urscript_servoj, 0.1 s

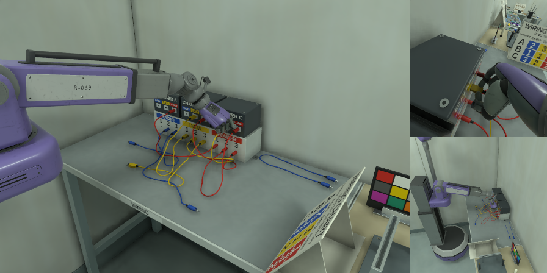R joints 0 76 108 -36 -54 108, 730 -83 887, 41 14 -90, 13 -99 -9, 0, tips 16 35 104, 19 60 103, 7 32 70, -8 29 64, -17 31 57. Torso joints 714. Base. Camera -87 -808 1423, 62 63 -46, 71 -71 -2
servoj([0.0036, 1.3263, 0.108, -0.6347, -0.9472, 1.8833])
rq_move(255)
set_thumb([0.016, 0.035, 0.104])
set_index([0.019, 0.060, 0.103])
set_middle([0.007, 0.032, 0.070])
set_ring([-0.008, 0.029, 0.064])
set_little([-0.017, 0.031, 0.057])
set_torso([0.714])
set_base([0.000, 0.000, 0.0000])

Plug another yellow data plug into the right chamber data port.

servoj([0.0033, 1.3259, 0.107, -0.6340, -0.9463, 1.8778])
rq_move(254)
set_thumb([0.016, 0.034, 0.104])
set_index([0.019, 0.061, 0.103])
set_middle([0.007, 0.032, 0.071])
set_ring([-0.008, 0.028, 0.064])
set_little([-0.017, 0.030, 0.057])
set_base([0.000, 0.000, -0.0002])
